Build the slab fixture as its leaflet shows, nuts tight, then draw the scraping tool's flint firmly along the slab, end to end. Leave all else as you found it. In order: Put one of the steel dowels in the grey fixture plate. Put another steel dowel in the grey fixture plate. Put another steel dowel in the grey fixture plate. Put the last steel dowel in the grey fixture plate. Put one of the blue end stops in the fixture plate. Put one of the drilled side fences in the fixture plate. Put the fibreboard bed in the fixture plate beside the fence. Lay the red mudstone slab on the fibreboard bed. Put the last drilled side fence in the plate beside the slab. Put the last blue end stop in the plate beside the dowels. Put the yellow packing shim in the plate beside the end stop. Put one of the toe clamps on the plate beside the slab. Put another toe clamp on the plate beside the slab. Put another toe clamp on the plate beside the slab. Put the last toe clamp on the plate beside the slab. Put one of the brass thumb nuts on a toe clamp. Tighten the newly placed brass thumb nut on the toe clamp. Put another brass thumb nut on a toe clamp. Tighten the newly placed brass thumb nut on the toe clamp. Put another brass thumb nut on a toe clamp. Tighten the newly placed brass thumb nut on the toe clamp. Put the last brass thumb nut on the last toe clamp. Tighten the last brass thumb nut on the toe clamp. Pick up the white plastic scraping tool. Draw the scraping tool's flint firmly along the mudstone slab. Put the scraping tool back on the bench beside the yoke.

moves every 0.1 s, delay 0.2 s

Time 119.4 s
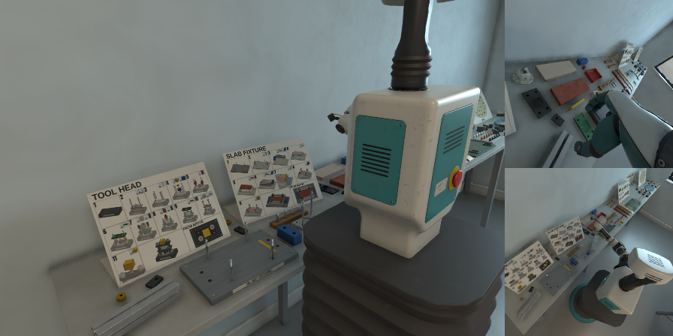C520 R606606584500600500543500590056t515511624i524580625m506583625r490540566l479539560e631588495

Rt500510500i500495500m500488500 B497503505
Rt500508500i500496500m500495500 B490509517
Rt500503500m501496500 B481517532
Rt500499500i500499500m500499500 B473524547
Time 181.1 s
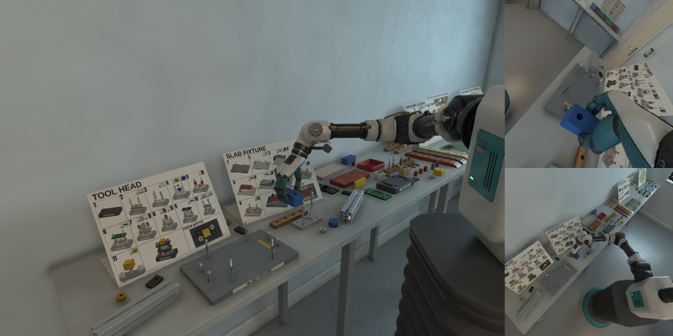C520 R528616506500600499418499443034t515522624i524571625m507571625r490543556l478541551e624561504

B534511533
B541513539
B544515543
B546515545
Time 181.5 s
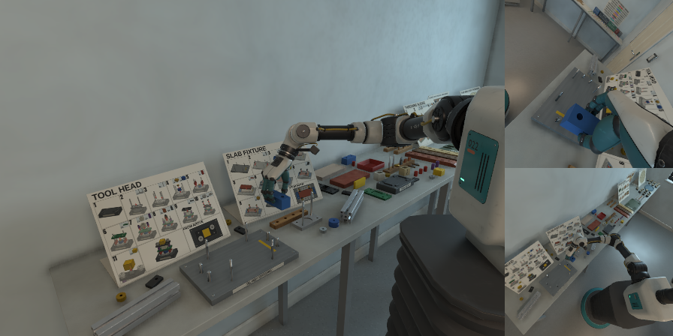C520 R513616499499600499421499438034t515522624i524571625m507571625r490543556l478541551e607563502

B544514543
B540513539
B533511533
B526508525
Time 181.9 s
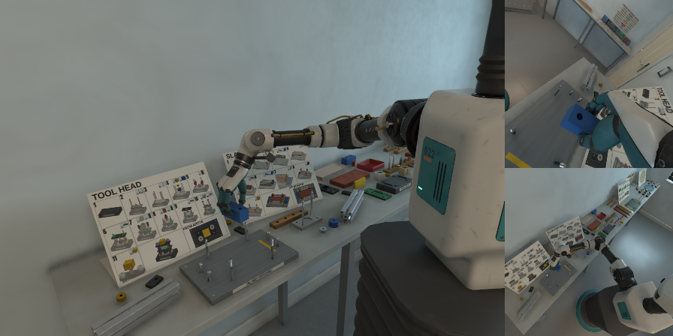C520 R477616480500600499430500429034t515522624i524571625m507571625r490543556l478541551e573561496

B516505515
hold
hold
hold
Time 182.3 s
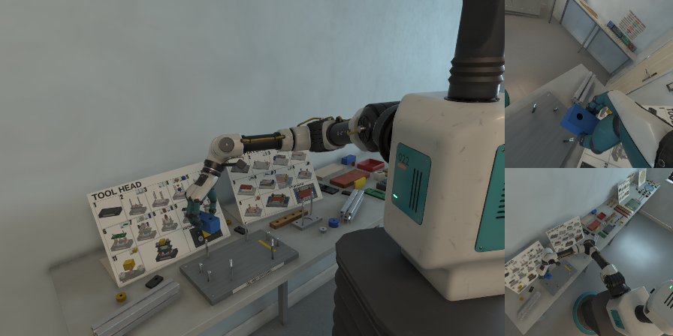C520 R458616467500600499436500424034t515522624i524571625m507571625r490543556l478541551e553560490

hold
hold
hold
Rt503523494
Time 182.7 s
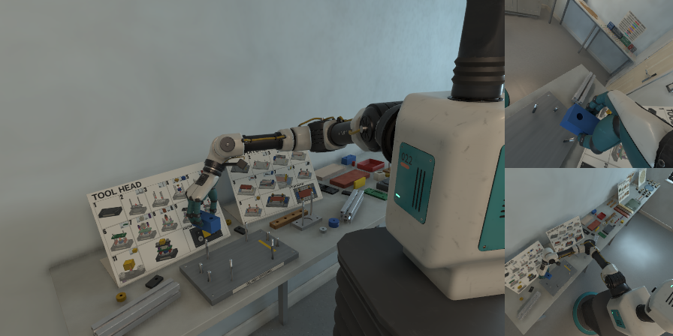C520 R460616468500600499435499424034t515522624i524571625m507571625r490543556l478541551e553562490

hold
hold
R501508492500503500500
R500518484500505500500
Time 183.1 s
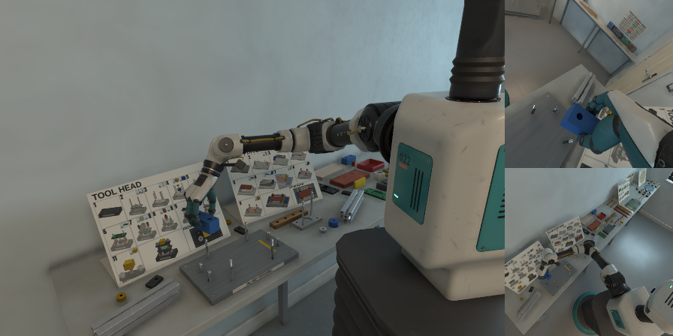C520 R459616467500600499435499424034t516522624i524571625m507571625r490543556l478541551e553562490

R499528476500507500500
R497531475500508500500
R497532474500509500500
R498529477501508501500
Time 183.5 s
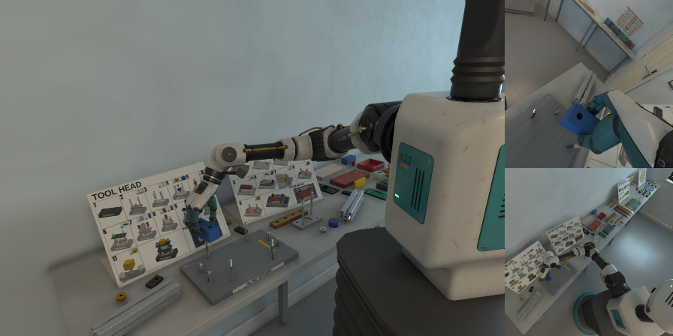C520 R459623463500600499431499427034t516521624i524571625m507571625r490543556l478541551e554569487

R499525481501506501500
R500521487500504501500
R500512492500502500500
R500504497
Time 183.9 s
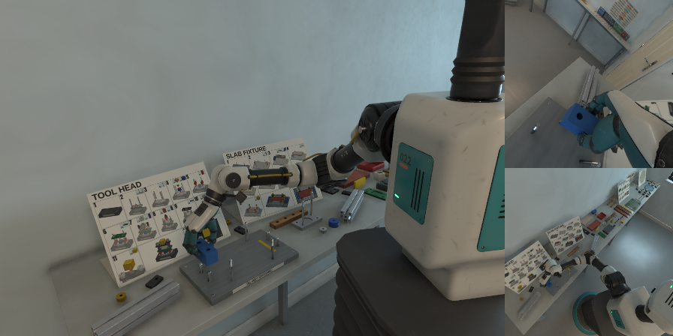C520 R459635454499600500424499435034t516521624i524571625m507571625r490543556l478541551e556586478

hold
hold
hold
R499502499501501501500
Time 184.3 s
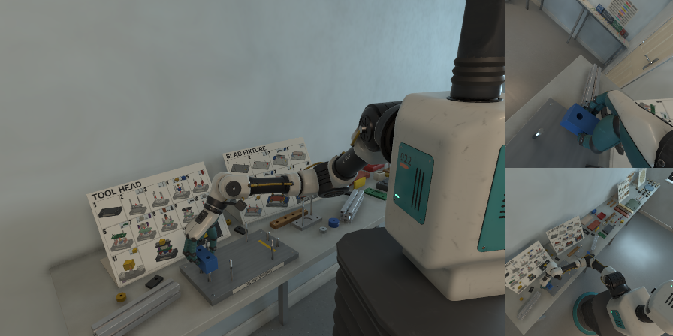C520 R459639452499600499423499437034t516521624i524571625m507571625r490543556l478541551e556590474

R498506500t501523494m499489497
R499505499
hold
hold
hold
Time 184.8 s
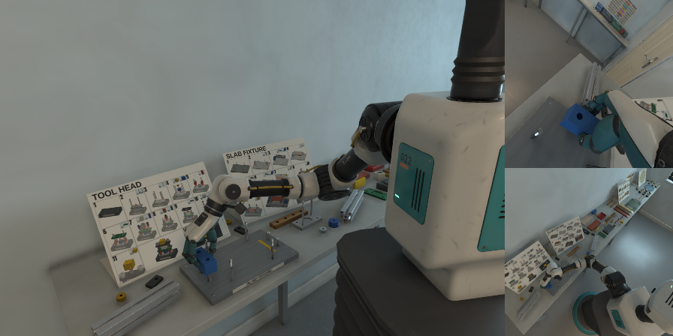C520 R458641452498600500422499437034t516521624i524571625m506571625r490543556l478541551e556592473

R501499499
R501502499
R501504499
R500504499
R500504499
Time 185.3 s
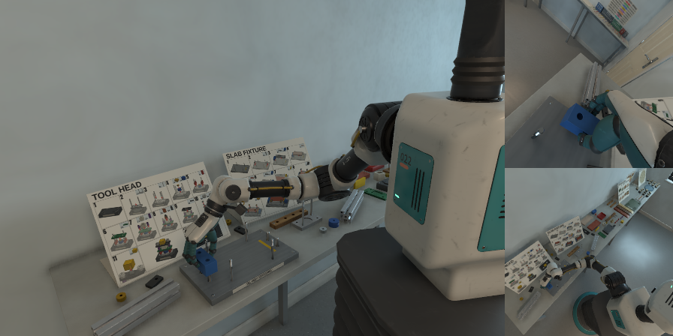C520 R458642452498600500422499437034t515521624i524571625m506571625r490543556l478541551e556592473

R500504499
R500504499
R500504499
R500504499
